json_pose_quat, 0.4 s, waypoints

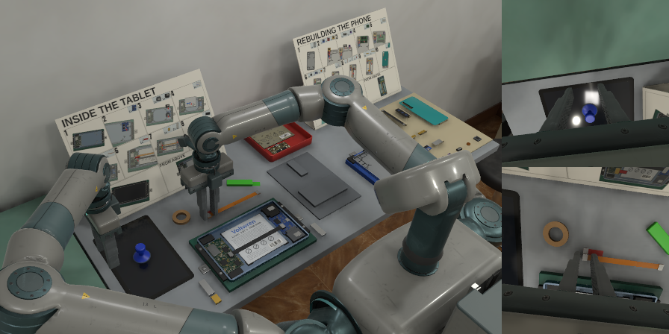R 601 84 20, -1 0 -100, 0 -100 0, 21. L 582 373 69, -1 1 -100, 100 0 -1, 50. Camera -208 574 1022, 59 -46 -66, -59 -81 3
{"right": {"position": [0.601, 0.084, 0.020], "rotation": [0.000, -1.000, -0.002, 0.005], "gripper": 0.021}, "left": {"position": [0.582, 0.373, 0.069], "rotation": [0.004, -0.706, -0.708, 0.000], "gripper": 0.050}}

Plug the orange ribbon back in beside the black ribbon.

{"right": {"position": [0.601, 0.085, 0.017], "rotation": [0.000, -1.000, -0.002, 0.000]}, "left": {"position": [0.581, 0.373, 0.069], "rotation": [0.003, -0.707, -0.708, 0.000]}}
